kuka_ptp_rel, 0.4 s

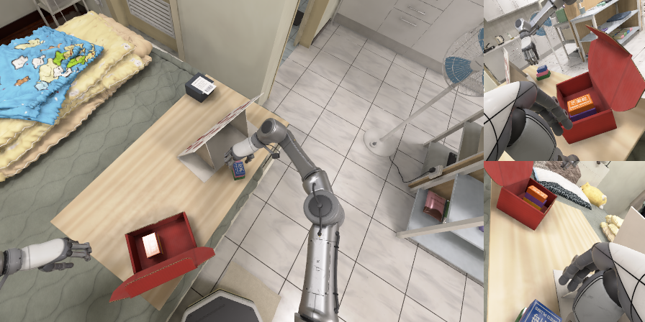R joints 82 61 -109 43 -17 74 80, 724 -397 246, 0 3 -100, 20 98 3, 56, tips 13 15 134, 25 87 136, 7 87 135, -11 88 131. L joints 70 68 -57 93 130 -73 -44, 611 242 304, -20 -12 -97, -11 99 -10, 35, tips 14 -25 134, 25 -76 136, 7 -77 135, -10 -44 71. Torso joints 632. Base. Camera 397 -134 1140, 33 -28 -90, -45 -88 11

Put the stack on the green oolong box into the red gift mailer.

R: PTP_REL {A1 -0.59, A2 -0.85, A3 -0.11, A4 -2.32, A5 0.53, A6 1.20, A7 -0.84}
R: GRIP(57.0)
L: PTP_REL {A1 0.00, A2 0.03, A3 0.00, A4 0.06, A5 -0.01, A6 0.03, A7 0.03}
L: GRIP(35.0)
